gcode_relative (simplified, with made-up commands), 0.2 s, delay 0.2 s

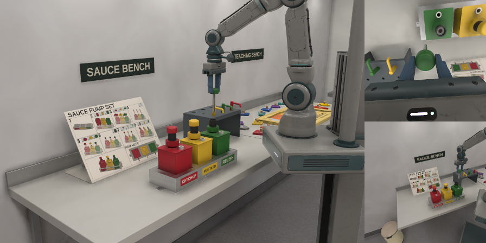R 387 -151 317, 1 -1 -100, 65 76 0, 40. Base. Camera 508 1374 564, 1 -97 -25, -100 -1 -1

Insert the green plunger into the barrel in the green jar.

G91 G1 X-2.5 Y6.2 Z-3.3 A0.0 B0.0 C0.0 S29.9
